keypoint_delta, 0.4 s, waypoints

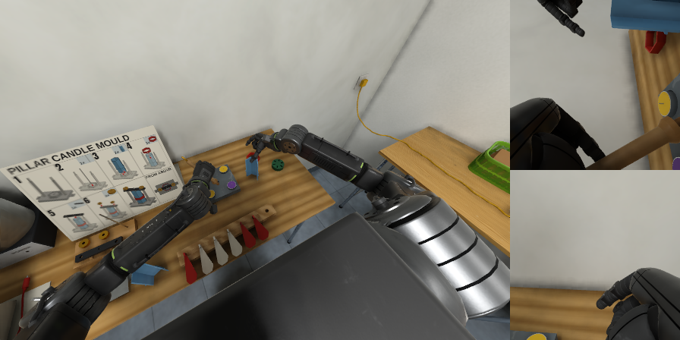R -20 487 447, -63 76 -14, -22 0 98, 52, tips 13 -5 104, 12 83 105, 5 36 62, -8 34 56, -18 33 50. L -195 514 367, -51 67 53, -49 27 -83, 3, tips 13 -28 104, 14 -51 105, 6 -38 53, -9 -36 47, -18 -35 43. Base. Head -27 54. Camera 654, 0 81 59, 100 0 0

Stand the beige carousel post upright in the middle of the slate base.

R500500500501500496499500505t500500500i500500501m500500499r500500500l500500500 L536528495479418553484428539t501488496i502512496m500500501r500500500l500500500 B500500500
